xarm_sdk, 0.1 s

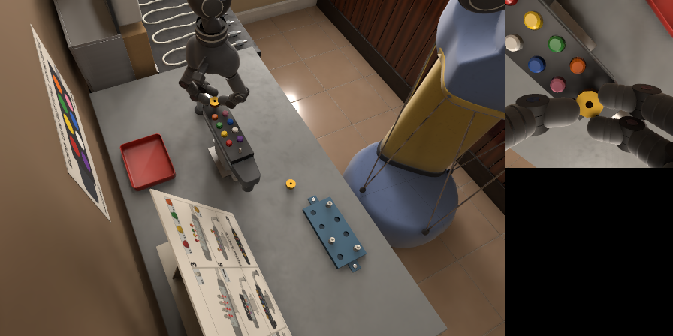R 509 -756 165, 0 0 -100, -2 -100 0, 10, tips 0 -19 159, 15 17 161, -15 10 160. Base. Camera 992 -527 769, -49 -12 -86, -34 94 6
arm.set_servo_cartesian([508.6, -755.5, 164.9, 179.9, 0.1, -1.4])
arm.set_gripper_position(55)
arm.move_thumb(0.0, -19.2, 158.6)
arm.move_index(15.2, 16.7, 161.2)
arm.move_middle(-15.2, 9.8, 159.7)
base.move(0.0, 0.0, 0.0)

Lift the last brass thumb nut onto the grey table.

arm.set_servo_cartesian([509.0, -755.5, 168.0, 180.2, -0.5, -1.4])
arm.set_gripper_position(0)
arm.move_thumb(0.0, -11.2, 154.3)
arm.move_index(15.2, 6.7, 155.4)
arm.move_middle(-15.2, 5.8, 157.7)
base.move(-0.1, 0.1, 0.0)
